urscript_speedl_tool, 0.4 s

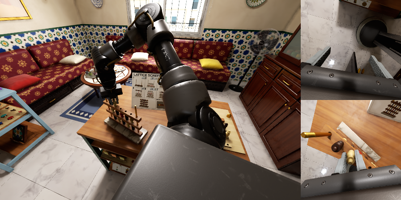R -220 439 502, -5 99 13, 93 0 37, 22. L -329 364 -8, 0 100 0, 96 0 -27, 110. Base. Head -62 40. Camera 1443, 0 64 77, 100 0 0

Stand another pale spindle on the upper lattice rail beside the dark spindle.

speedl(in_tool([0.001, 0.000, 0.003, 0.00, 0.00, 0.00]), a=5) # right
rq_move(171) # right
speedl(in_tool([0.000, 0.000, 0.000, 0.00, 0.00, 0.00]), a=5) # left
rq_move(0) # left
set_base([0.000, 0.000, 0.000])
set_head([0.00, 0.00])
